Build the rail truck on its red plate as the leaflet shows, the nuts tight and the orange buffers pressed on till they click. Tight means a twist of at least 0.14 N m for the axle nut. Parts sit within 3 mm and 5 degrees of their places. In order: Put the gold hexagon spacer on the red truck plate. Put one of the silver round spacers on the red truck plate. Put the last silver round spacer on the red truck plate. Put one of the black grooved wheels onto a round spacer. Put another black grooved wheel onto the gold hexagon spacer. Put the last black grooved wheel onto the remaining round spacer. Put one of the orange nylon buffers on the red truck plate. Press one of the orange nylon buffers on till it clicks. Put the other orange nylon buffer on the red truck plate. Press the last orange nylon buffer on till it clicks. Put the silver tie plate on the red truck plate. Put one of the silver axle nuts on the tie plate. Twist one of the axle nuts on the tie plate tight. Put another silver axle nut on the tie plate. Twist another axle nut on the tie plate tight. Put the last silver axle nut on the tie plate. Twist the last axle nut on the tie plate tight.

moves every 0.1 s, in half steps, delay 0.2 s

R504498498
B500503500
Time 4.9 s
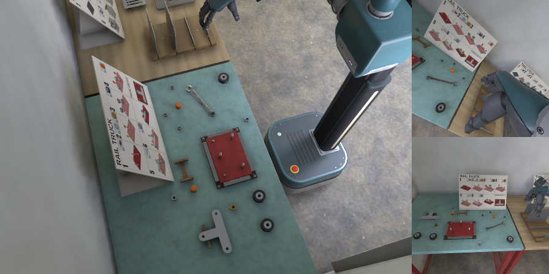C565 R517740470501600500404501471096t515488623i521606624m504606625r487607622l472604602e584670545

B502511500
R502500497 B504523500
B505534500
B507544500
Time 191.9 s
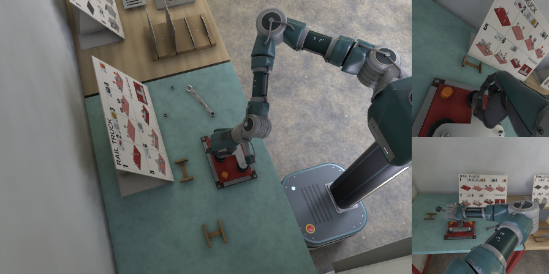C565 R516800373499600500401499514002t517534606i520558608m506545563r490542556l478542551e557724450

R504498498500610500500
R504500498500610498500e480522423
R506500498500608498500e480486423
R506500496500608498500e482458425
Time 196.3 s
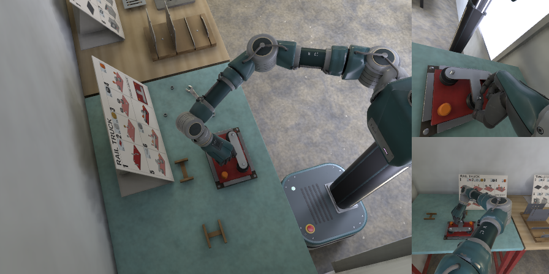C565 R517800372500600499599500486008t518531606i518563608m506543574r490541566l479539559e548728424

R504498502504396502500e493486446
R502498502504434502500
R500498502504474502500
hold
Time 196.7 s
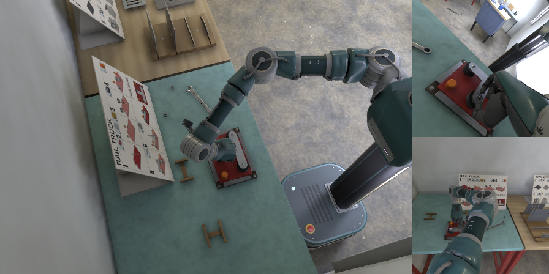C565 R517800372500600499586500551008t518531606i518563608m506543574r490541566l479539559e546726414

hold
R502500498500502502500t500503500i500497500
R502500498t500505500i500495500
R502500500500502502500i500495500
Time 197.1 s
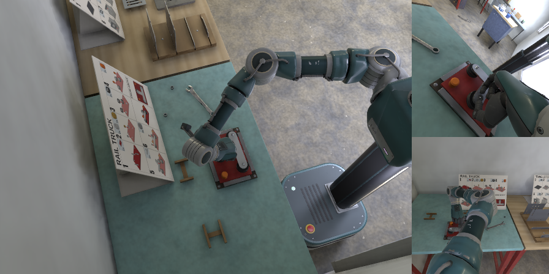C565 R517800372500600500585500553007t518531606i518562608m506543574r490541566l479539559e546726414

Rt500499500i501495500
R502498500500502500500t500499499i500499499
R502498500500506500500t501503497i501496497m500500498r500500499l500500499
R502500498500524500500t501508496i501494496m500500497r500500497l500500497
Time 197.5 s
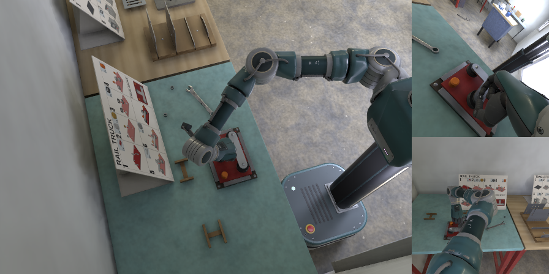C565 R517800372499600500586500552004t518532607i519558609m506543574r490541566l479539559e546726414

R502500498500548500500i502492496m500500497
R500498498498576500500t500507497i501491496m500500497r500500497l501500497e501510526
R500500498498598502500i501491496m500500497r500500497l501501498
R500500498498608502500m500500497l501501498
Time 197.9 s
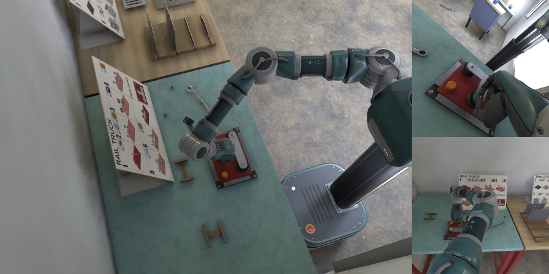C565 R517800372500600500598500520002t518534605i519558608m506544571r490541563l479539556e547728417

R500500500498610500500t501507497m500500497r500500497l500500498e518504583
R498500500498610500500
R498500500498610500500i502491495m500500497r500501497l500500498
R498500500498610502500e541492598
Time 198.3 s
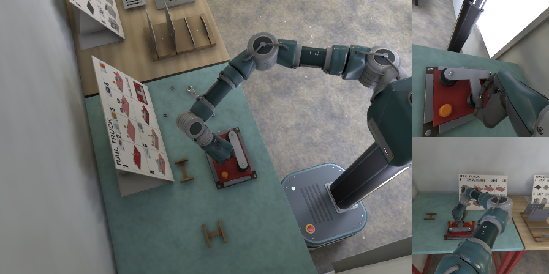C565 R516800372499600501583501444002t518534606i518558608m506544567r490540559l479540554e550728435

R498500502498606502500t500507497m500500497r500501498l500501498
R500498502496578500500e533484562
R500498500496548500500m500501498r499501498l500501499
R500500500498532502500
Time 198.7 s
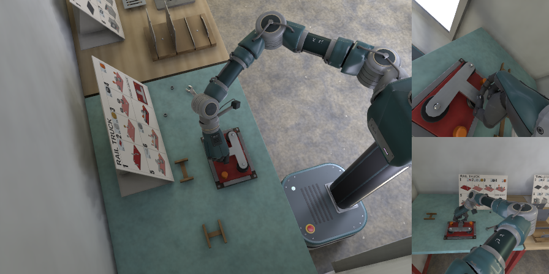C565 R516800372500600501526501403002t518534606i519558608m506544564r490541557l479541552e558726452

R502500500500528502500
R502500500500528500500
R502500500500528500500
R502500500500528502500
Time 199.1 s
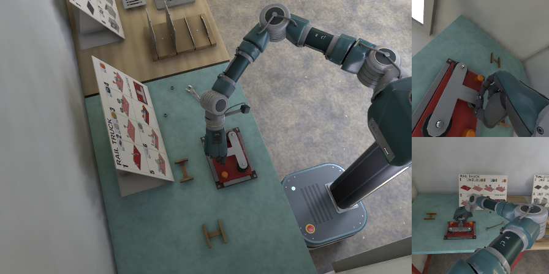C565 R516800372500600500504500400002t518534606i519558608m506545563r490542556l478541551e560724455

R500500502500532502500e504476510
R500500502500542500500
R500500502500548500500e504458504
R502500502500550500500
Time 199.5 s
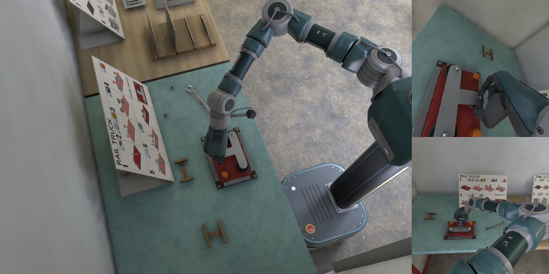C565 R516800372499600500478500402002t518534606i519558608m506545563r490542556l478541551e562719458

R502500502500546500500e504480504
R502498500500528500500
hold
R502500500500502500500
